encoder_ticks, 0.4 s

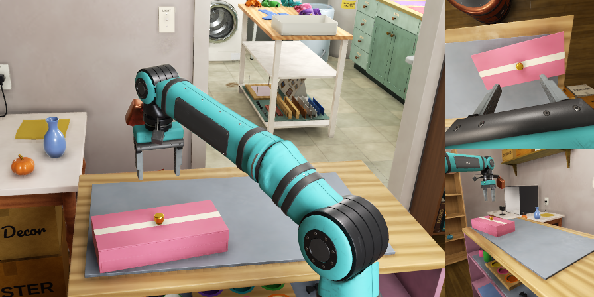R joints -38 9 74 0 97 22, 591 420 225, 0 0 -100, -28 96 0, 80. Base. Camera -559 338 852, 90 -5 -44, -4 -100 4
1611,2146,2895,2046,3148,2300,80,0,0,2048

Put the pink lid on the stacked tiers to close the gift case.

done
